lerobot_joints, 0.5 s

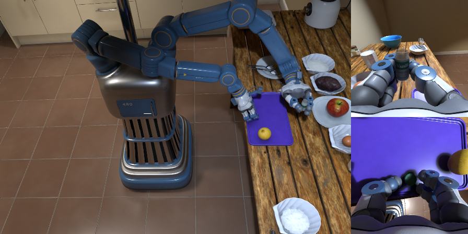R joints -54 111 70 30 -96 52 96, 280 531 31, 18 50 -85, 98 -13 13, 27, tips 0 -26 116, 16 24 117, -15 24 117. L joints 74 42 -2 82 -83 -76 126, 382 680 170, 100 0 -6, 0 -100 0, 5, tips 0 3 116, 12 -25 124, -16 -25 124. Torso joints 109. Camera 1139 318 1035, -64 -9 -76, -4 100 -9
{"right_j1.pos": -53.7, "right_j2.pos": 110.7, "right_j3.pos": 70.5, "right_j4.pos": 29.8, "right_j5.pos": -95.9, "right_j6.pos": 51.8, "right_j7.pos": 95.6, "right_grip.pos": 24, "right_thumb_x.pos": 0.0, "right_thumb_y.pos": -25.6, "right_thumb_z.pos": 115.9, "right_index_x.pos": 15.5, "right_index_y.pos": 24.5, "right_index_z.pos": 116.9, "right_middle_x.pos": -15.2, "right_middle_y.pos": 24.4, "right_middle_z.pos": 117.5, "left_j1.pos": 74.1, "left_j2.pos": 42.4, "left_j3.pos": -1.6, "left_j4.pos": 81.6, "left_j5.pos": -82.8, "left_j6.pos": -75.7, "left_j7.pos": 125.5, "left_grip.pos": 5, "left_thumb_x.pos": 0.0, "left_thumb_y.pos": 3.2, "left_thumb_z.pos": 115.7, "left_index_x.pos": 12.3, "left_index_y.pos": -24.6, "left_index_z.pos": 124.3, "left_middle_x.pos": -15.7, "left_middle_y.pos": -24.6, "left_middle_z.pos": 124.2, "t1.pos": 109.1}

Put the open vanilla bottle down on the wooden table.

{"right_j1.pos": -40.6, "right_j2.pos": 99.5, "right_j3.pos": 63.3, "right_j4.pos": 61.1, "right_j5.pos": -103.4, "right_j6.pos": 57.0, "right_j7.pos": 120.7, "right_grip.pos": 24, "right_thumb_x.pos": 0.0, "right_thumb_y.pos": -25.9, "right_thumb_z.pos": 116.0, "right_index_x.pos": 15.4, "right_index_y.pos": 24.6, "right_index_z.pos": 116.9, "right_middle_x.pos": -15.3, "right_middle_y.pos": 24.8, "right_middle_z.pos": 117.6, "left_j1.pos": 73.7, "left_j2.pos": 41.4, "left_j3.pos": -1.2, "left_j4.pos": 83.8, "left_j5.pos": -80.9, "left_j6.pos": -74.1, "left_j7.pos": 124.0, "left_grip.pos": 0, "left_thumb_x.pos": 0.0, "left_thumb_y.pos": -27.2, "left_thumb_z.pos": 81.0, "left_index_x.pos": 8.4, "left_index_y.pos": 1.2, "left_index_z.pos": 113.4, "left_middle_x.pos": -6.7, "left_middle_y.pos": 12.4, "left_middle_z.pos": 103.2, "t1.pos": 107.3}
